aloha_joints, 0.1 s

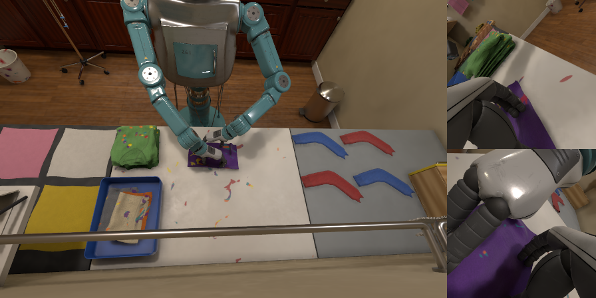R joints 78 -9 -92 28 109 -45 -66, 589 85 16, 16 -1 -99, 7 100 0, 61, tips 15 9 124, 21 85 125, 4 85 125. L joints 60 32 -68 83 87 -60 -54, 493 87 16, 6 -1 -100, 2 100 -1, 62, tips 15 -8 124, 21 -85 126, 4 -85 125. Torso joints 298. Base. Camera 957 47 905, -45 9 -89, 3 100 9
[1.054, 0.552, -1.184, 1.450, 1.513, -1.040, -0.950, 0.64, 0.015, -0.008, 0.124, 0.021, -0.085, 0.126, 0.004, -0.085, 0.125, 1.355, -0.161, -1.600, 0.493, 1.897, -0.784, -1.150, 0.64, 0.015, 0.009, 0.124, 0.021, 0.085, 0.125, 0.004, 0.085, 0.125, 0.298, 0.000, 0.000, 0.000]

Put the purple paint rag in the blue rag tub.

[1.052, 0.550, -1.185, 1.445, 1.511, -1.039, -0.953, 0.64, 0.015, -0.009, 0.124, 0.022, -0.086, 0.125, 0.004, -0.085, 0.125, 1.350, -0.170, -1.595, 0.473, 1.900, -0.788, -1.164, 0.64, 0.015, 0.009, 0.124, 0.021, 0.085, 0.125, 0.004, 0.085, 0.126, 0.298, 0.000, 0.000, 0.000]
